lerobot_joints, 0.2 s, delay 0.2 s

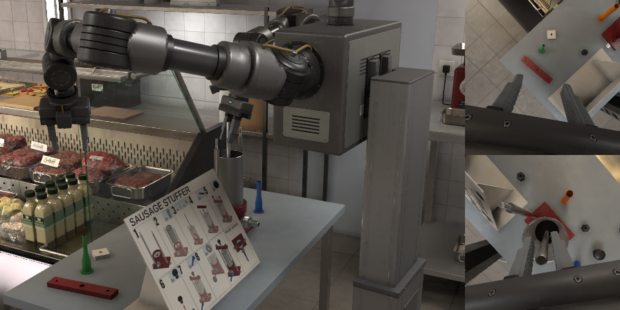R joints 97 31 -103 125 -62 -9 -65, 453 -118 316, 14 30 -94, 91 -41 1, 27. L joints 121 60 -122 98 -61 19 -99, 555 415 412, 24 -29 -93, -76 -65 0, 60. Torso joints 933. Base. Camera -587 1459 842, 52 -80 -29, -84 -54 0
{"right_j1.pos": 96.8, "right_j2.pos": 31.5, "right_j3.pos": -102.9, "right_j4.pos": 125.1, "right_j5.pos": -62.0, "right_j6.pos": -9.5, "right_j7.pos": -64.7, "right_grip.pos": 25, "left_j1.pos": 121.2, "left_j2.pos": 60.3, "left_j3.pos": -122.3, "left_j4.pos": 97.9, "left_j5.pos": -60.8, "left_j6.pos": 18.9, "left_j7.pos": -99.2, "left_grip.pos": 54, "t1.pos": 933.0, "forward.pos": 0.0, "left.pos": 0.0, "turn_left.pos": 0.0}

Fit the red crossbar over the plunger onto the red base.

{"right_j1.pos": 97.3, "right_j2.pos": 32.2, "right_j3.pos": -102.7, "right_j4.pos": 125.8, "right_j5.pos": -62.1, "right_j6.pos": -8.9, "right_j7.pos": -64.5, "right_grip.pos": 27, "left_j1.pos": 120.4, "left_j2.pos": 60.5, "left_j3.pos": -122.3, "left_j4.pos": 98.3, "left_j5.pos": -60.2, "left_j6.pos": 17.9, "left_j7.pos": -98.2, "left_grip.pos": 57, "t1.pos": 932.9, "forward.pos": 0.0, "left.pos": 0.0, "turn_left.pos": 0.0}
